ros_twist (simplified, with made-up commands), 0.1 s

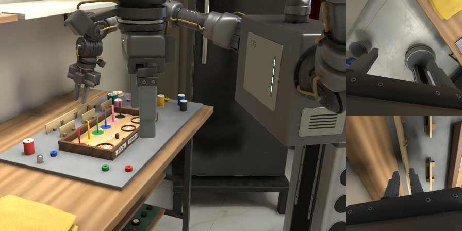R 629 -486 85, 22 -14 -97, -84 48 -26, 22. L 499 405 352, 0 0 -100, 0 -100 0, 110. Camera 560 926 549, -19 -91 -36, -98 19 2

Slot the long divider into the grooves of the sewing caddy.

right_twist: {linear: {x: 0.001, y: -0.011, z: -0.010}, angular: {x: 0.00, y: 0.00, z: 0.00}}
right_gripper: {position: 0.022}
left_twist: {linear: {x: 0.000, y: 0.000, z: 0.000}, angular: {x: 0.00, y: 0.00, z: 0.00}}
left_gripper: {position: 0.110}
